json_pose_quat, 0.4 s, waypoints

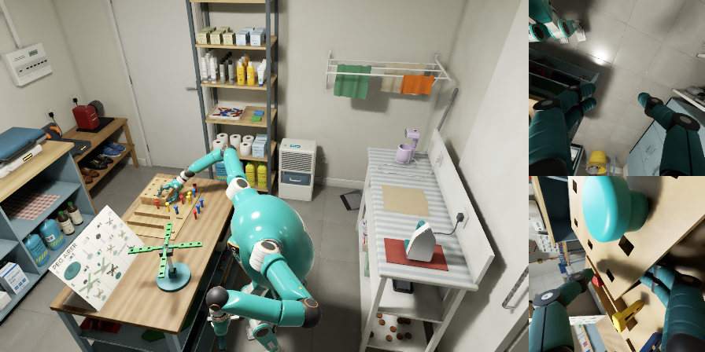R 468 -631 880, 78 8 -63, -62 -7 -78, 65, tips 0 -42 146, 12 41 147, -12 41 147. L 295 465 1042, 1 1 -100, 16 99 1, 59, tips 0 39 145, 12 -37 146, -12 -37 146. Base. Camera 322 1119 2201, -23 -78 -58, -96 29 -2
{"right": {"position": [0.468, -0.631, 0.880], "rotation": [0.321, -0.671, 0.602, -0.290], "gripper": 0.065, "thumb": [0.000, -0.042, 0.146], "index": [0.012, 0.041, 0.147], "middle": [-0.012, 0.041, 0.147]}, "left": {"position": [0.295, 0.465, 1.042], "rotation": [0.005, 0.081, 0.997, 0.004], "gripper": 0.059, "thumb": [0.000, 0.039, 0.145], "index": [0.012, -0.037, 0.146], "middle": [-0.012, -0.037, 0.146]}, "base": [0.000, 0.000, 0.000]}

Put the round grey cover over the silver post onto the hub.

{"right": {"position": [0.468, -0.631, 0.878], "gripper": 0.067, "index": [0.012, 0.042, 0.147], "middle": [-0.012, 0.042, 0.147]}, "left": {"gripper": 0.060, "index": [0.012, -0.038, 0.146], "middle": [-0.012, -0.038, 0.146]}}
